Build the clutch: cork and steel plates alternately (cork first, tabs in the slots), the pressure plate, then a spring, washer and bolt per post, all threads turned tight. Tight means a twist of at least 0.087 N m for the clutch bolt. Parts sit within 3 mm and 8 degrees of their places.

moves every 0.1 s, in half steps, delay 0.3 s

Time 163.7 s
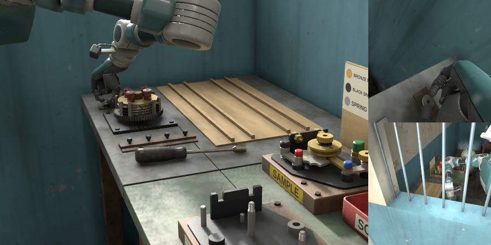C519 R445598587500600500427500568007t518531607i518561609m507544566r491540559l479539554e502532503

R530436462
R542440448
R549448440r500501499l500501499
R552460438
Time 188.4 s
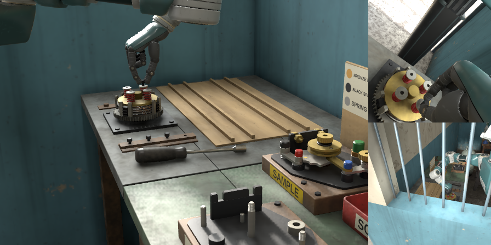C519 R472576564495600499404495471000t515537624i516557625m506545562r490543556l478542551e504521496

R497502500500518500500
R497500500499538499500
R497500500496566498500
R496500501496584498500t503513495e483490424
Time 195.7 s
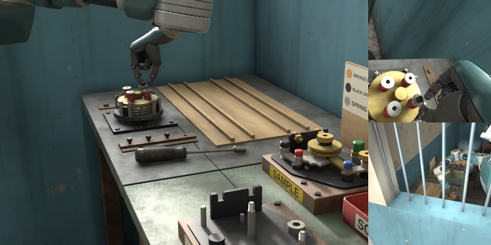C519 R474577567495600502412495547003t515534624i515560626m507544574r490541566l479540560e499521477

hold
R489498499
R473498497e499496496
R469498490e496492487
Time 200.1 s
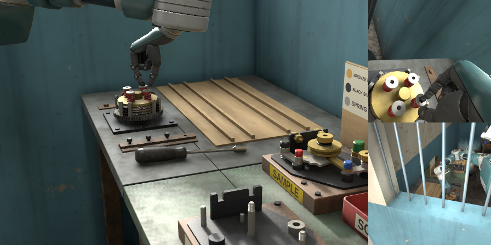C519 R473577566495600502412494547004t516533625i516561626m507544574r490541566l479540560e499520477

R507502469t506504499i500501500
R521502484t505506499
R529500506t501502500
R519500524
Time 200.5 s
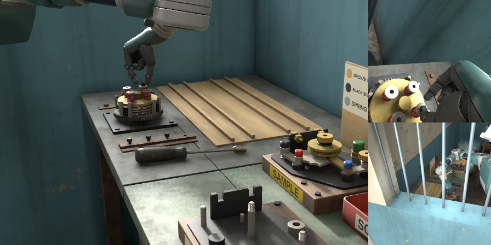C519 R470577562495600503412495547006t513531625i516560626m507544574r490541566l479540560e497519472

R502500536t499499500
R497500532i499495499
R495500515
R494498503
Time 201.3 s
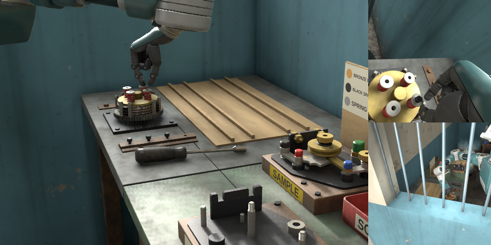C519 R474577566495600503412495547003t515533624i516560626m507544574r490541566l479540560e499520477

R482498498
R469498493
R474498483
R489500472
R507502472t506505500
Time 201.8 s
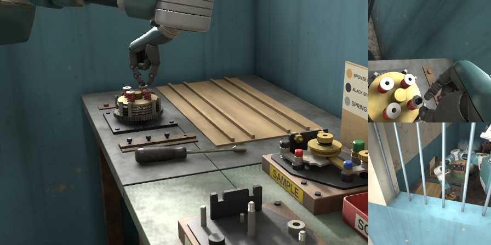C519 R471577566495600503412495547004t514533624i516560626m507544574r490541566l479540560e499520476

R522502483t506506499
R528502504t502502500e503494503
R520502522
R504500531t499499500
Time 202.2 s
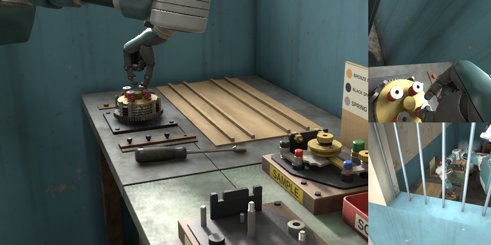C519 R471577561495600503412495547004t515533625i516560626m507544574r490541566l479540560e497520472

R488500532i499495499
R471498513i500495499
R466498493i500499500
R479498476
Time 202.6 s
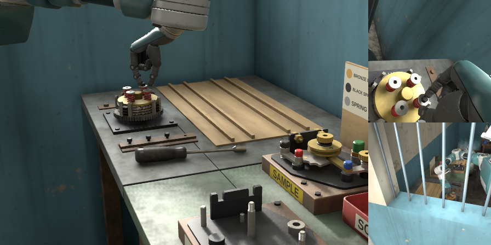C519 R474577565495600503412494547004t516534624i516562626m507544574r490541566l479540560e499520477

R493500468
R511502474t506504500
R527502492t504504500
R528500513t501501500
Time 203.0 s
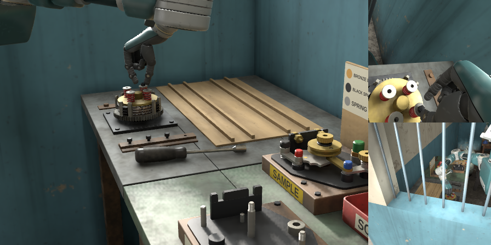C519 R470577563496600503412495547007t510530625i516560626m507544574r490541566l479540560e497520473

R514500528
R498500534t499499500
R483500529i499495499e510494523
R468498507i500497499e501496501
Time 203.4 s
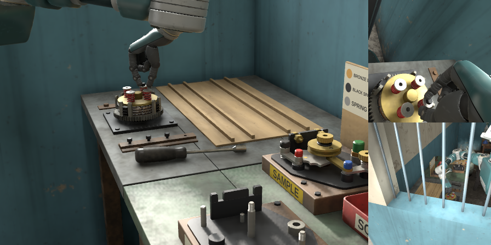C519 R474577562494600502412494546004t516534625i516563626m507544574r490541566l479540560e498520474

R468496486i500499500e494496484
R485500471i500501500
R503502468t505503500i500501500
R518504478t509504500
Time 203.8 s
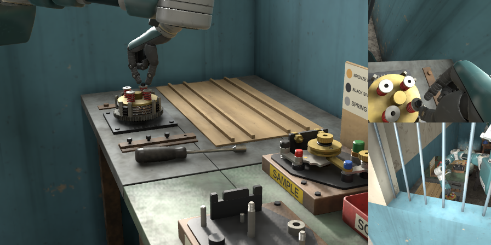C519 R471577566495600503412495547005t513532625i516559625m507544574r490541566l479540560e499519476

R528502499t503502500
R522500518
R507500532t499500500
R493500534i499497499
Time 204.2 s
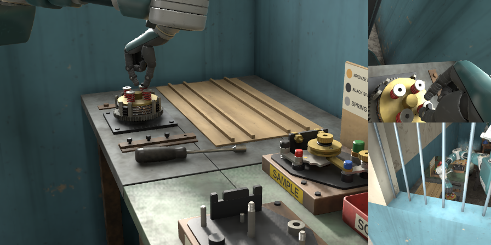C519 R473577561495600503412495547003t516533625i516560625m507544574r490541566l479540560e497519472

R475502520i499496499
R468498497i500499500
R473498479
R492500470
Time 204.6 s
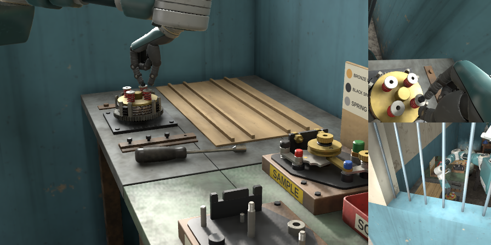C519 R473577566495600502412494547003t515534625i515561625m507544574r490541566l479540560e499520477

R510502469t506504499
R522502486t507505499
R528500507t502501500e504494507
R510498523t500499500
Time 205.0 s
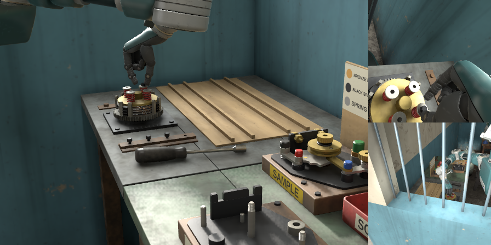C519 R470577562495600503412495547005t513532625i516560626m507544574r490541566l479540560e497520472

R494498529
R492502521
Rt499500500i500498499
hold
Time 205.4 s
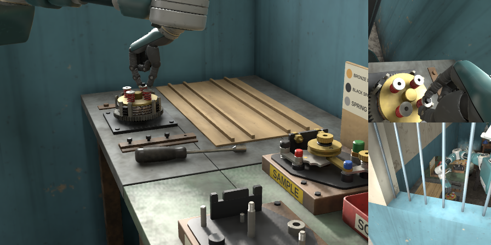C519 R473577563495600503412494546005t516533624i516563626m507544574r490541566l479540560e498519475

hold
Ri500501500
hold
R500490497t500496500i499505500
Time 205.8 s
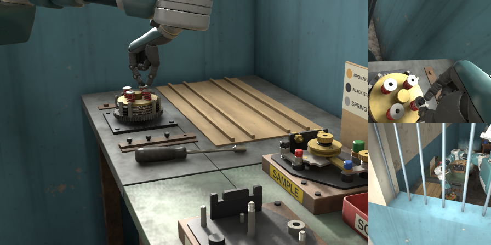C519 R473577565495600503412495547004t515533624i516559625m507544574r490541566l479540560e499520476

R502472487
R509472462500496500500
R519488432500490500500
R528508408500484500500
R530518398500480500500
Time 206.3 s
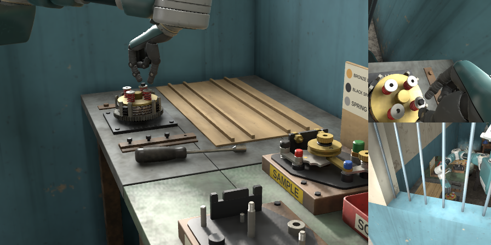C519 R474574563495600503412495546009t515530624i515564625m507544574r490541566l479540560e497518472

R531524400499478499500e462488443
R531530403497478500500
R529538407497480500500
R526546412499486499500
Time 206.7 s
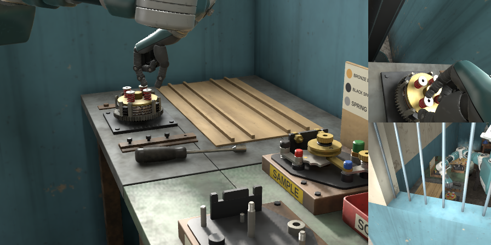C519 R480576543495600503407494535010t515529624i515564625m507544574r490541566l479540560e489516458

R521546430499490499500
R511544458
R504532483
hold
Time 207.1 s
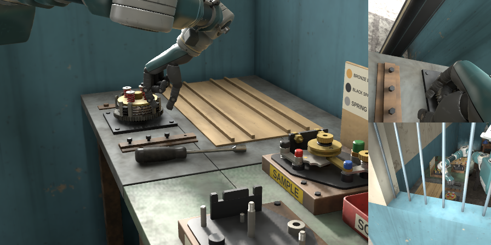C519 R486584523495600502403495524010t515529624i515564625m507544574r490541566l479540560e482516449

hold
hold
hold
hold
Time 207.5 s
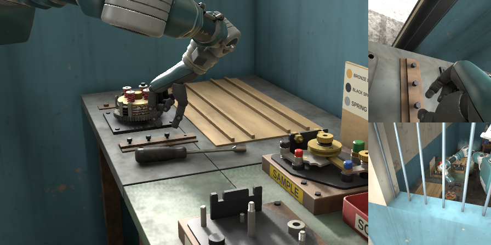C519 R488590519495600501403495522010t515529624i515564625m507544574r490541566l479540560e482516449

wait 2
R497512497
R496524493
R497526494
R499518499
R497510500
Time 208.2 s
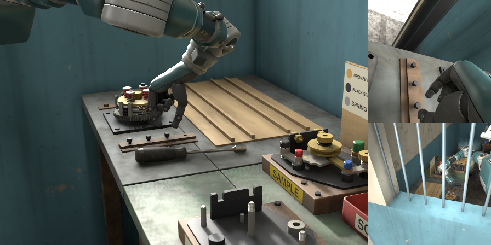C519 R487591519495600501403495522010t515529624i515564625m507544574r490541566l479540560e482517449

R497502500500500500500
hold
hold
Rt500503500i500499500
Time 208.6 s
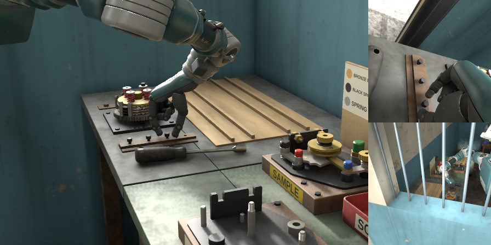C519 R487595518495600501403495522010t515529624i515564625m507544574r490541566l479540560e482518450

Rt500505500i500497500
Rt500505500
Rt500504500i500497500
Rt500504500i500497500
Rt500504500i500497500
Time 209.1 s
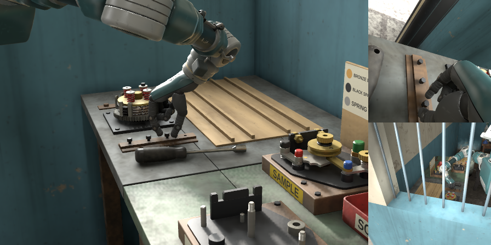C519 R487595518495600501403495522005t515533624i515562625m507544574r490541566l479540560e482518450

Rt500504500i500496500
Rt500499500i500498500
Rt500504499i500496499m500500499
Rt501509497i501492497m500500497r500500497l500500498
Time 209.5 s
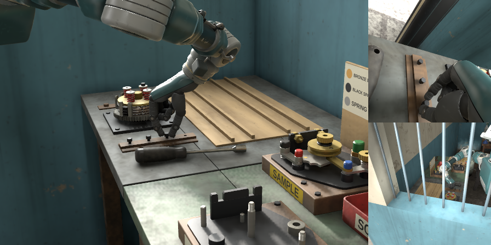C519 R487595518495600501403495522000t515537625i516560625m507544574r490541566l479540560e482518450

Rt501514495i502489496
Rm500500497r500500497l501500497
Ri502489496m500500497r500500497
Rm500500497l501501498
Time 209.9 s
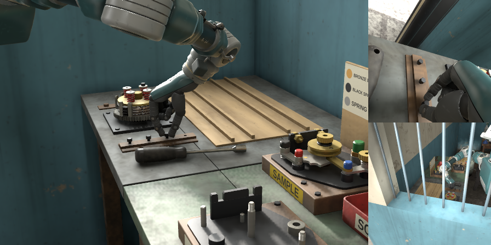C519 R487595518495600501403495522000t515538624i516558625m507544572r490541564l479540558e482518450

Ri502488496m500500497r500500497l500500498
Rt502512496m500500497r500500497l500500498
R496488501
R496476504m500500497r500501497l500501498
R489458515500496500500
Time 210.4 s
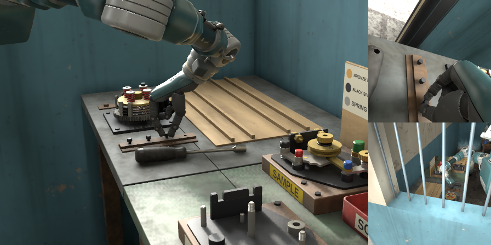C519 R487595518495600501403495522000t515538624i516558625m507544568r490540560l479540555e482518450

R480444531500490500500m500500497l500501498
R466442558500480500500e531498534
R455450578500472500500m500501498r499501499l500501498e548502556
R453454585500466500500e555508574
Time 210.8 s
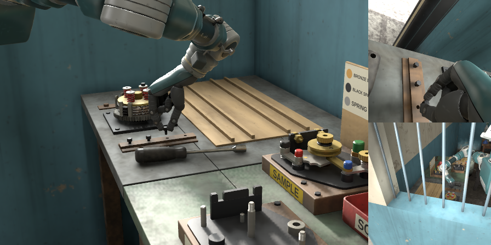C519 R486588520495600501402495520000t515538624i516558625m507544565r490541557l479541553e482516450

R452458584499464501500e556506584
R449464584500464500500
R447472588500464500500
R447482588500470500500
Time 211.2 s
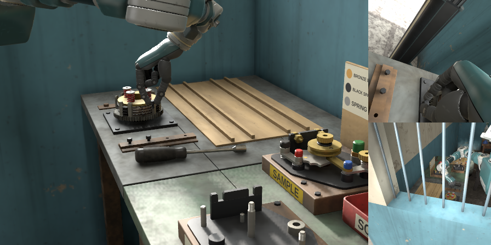C519 R478578536495600500400495499000t515538624i516558625m507545563r490542556l478542551e494517466

R450492585500476500500e531510609
R460498566e518504583
R471502545501496501500
R485502522
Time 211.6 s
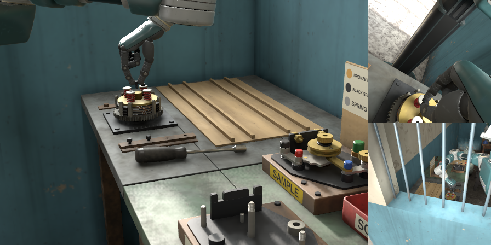C519 R467572555495600498403495475000t515538624i516558625m507545563r490542556l478542551e503520490

R494500508
hold
hold
R497502494
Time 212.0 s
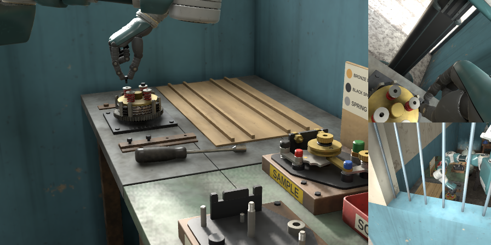C519 R462573563494600498405494471000t515538624i516558625m507545563r490542556l478542551e504520497

R496506487
R498508486
R499508490
R497508497
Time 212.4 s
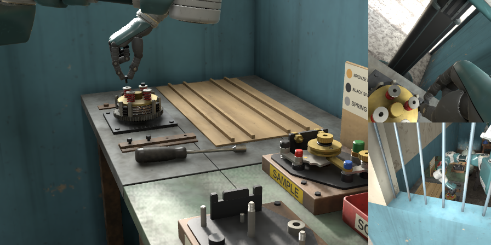C519 R462573562494600498405494471000t515538624i516558625m507545563r490542556l478542551e504521496

R497508500
hold
R497502500t503512496r500501499
hold
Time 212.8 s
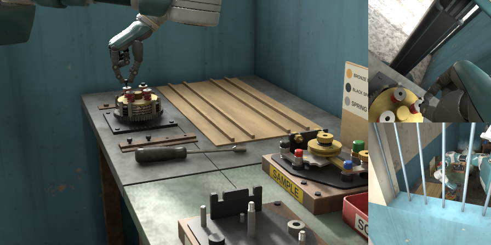C519 R462575561494600499405494471000t515538624i516558625m507545563r490542556l478542551e504521494

hold
R500502500
R501502501
hold
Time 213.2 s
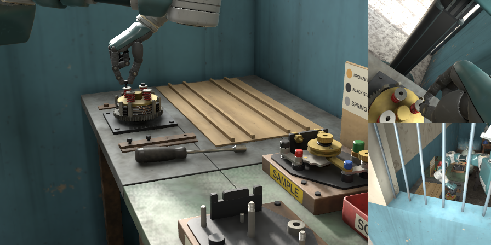C519 R462575560494600499405494471000t516538624i516558625m507545563r490543556l478542551e504521494

R498502504
R496502504
R493500504
R493500501
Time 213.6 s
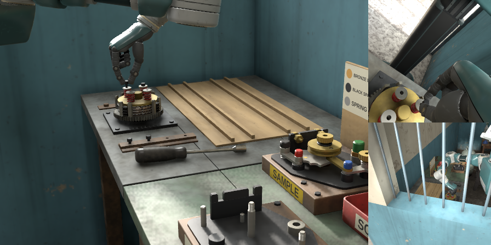C519 R463575561494600498405494471000t516538624i516558625m507545563r490543555l478542550e504521495

R494502500
R495502497
R496502496
hold
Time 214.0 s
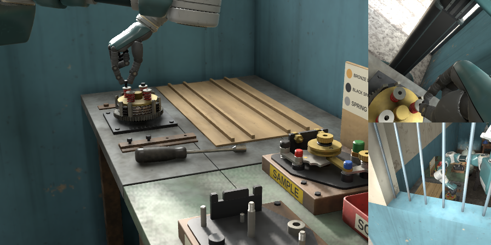C519 R462575561494600498405494471000t516538624i516558625m507545563r490543555l478542550e504522495

R500500497
hold
R501498499
R501500501
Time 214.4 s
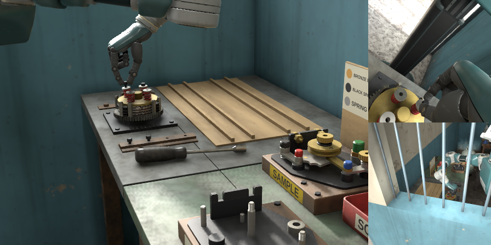C519 R462576560494600499405494471000t516538624i516558625m507545563r490543555l478542550e504522494

R501500504
R497500505
R494498503
Rt500512496
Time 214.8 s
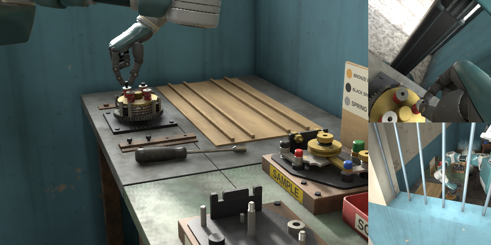C519 R463575560494600499405494471000t516538624i516558625m507545563r490543555l478542550e504522494

hold
R496500501
hold
hold
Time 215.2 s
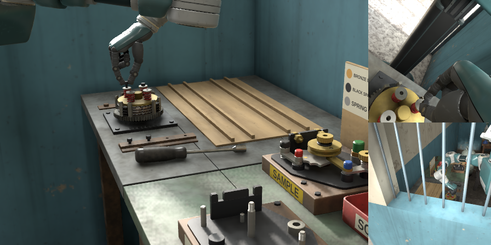C519 R462575560494600498405494471000t516538624i516558625m507545563r490543555l478542550e504522494

hold
hold
R499502501
R499504501
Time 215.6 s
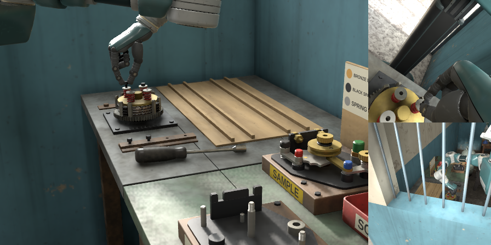C519 R462575561494600498405494471000t515538624i516558625m507545563r490543555l478542550e504522494

R497504500
R496504501
R497504500499502499500
R496502501499518499500
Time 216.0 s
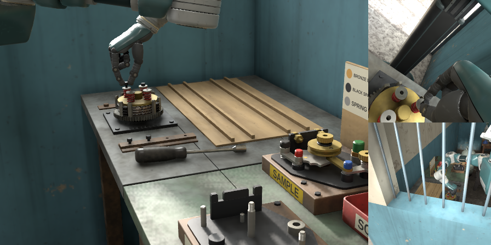C519 R462576561494600498405494471000t515538624i516558625m507545563r490543555l478542550e504522494

R496500501499540499500e494492460
R497500500499566499500
R497500500497584500500
R497498500497584500500
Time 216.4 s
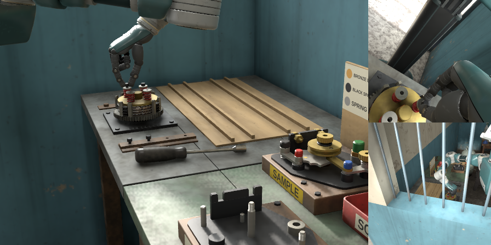C519 R462577561495600498401495485000t515537624i516557625m507545563r490543555l478542550e503522491

R497498503497570500500t503513496
R497498503497540500500
R497498503500514500500
hold
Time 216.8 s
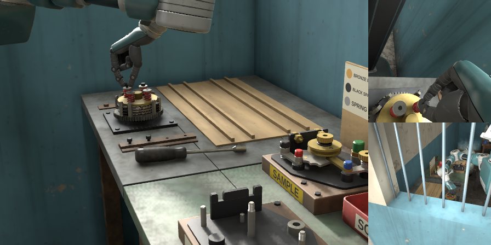C519 R462577560495600498409496541000t515537624i516557625m507545563r490543555l478542550e498521475

hold
R497500500504500499500t502510497i501492497
R499502499509500498500t500503499i500497499
R500502503t500499500i500501500e496496490
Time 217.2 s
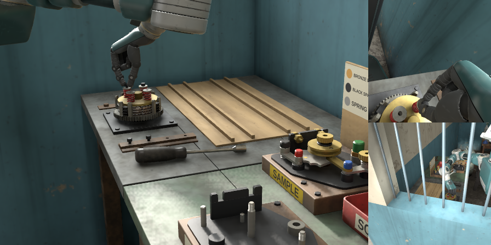C519 R462577561494600499412496547000t516537625i517557625m507545563r490543555l478542550e498521474

R502500509t500498500i500501500e503494503
R502500509t500498500i500502500
Ri500501500
R497500500
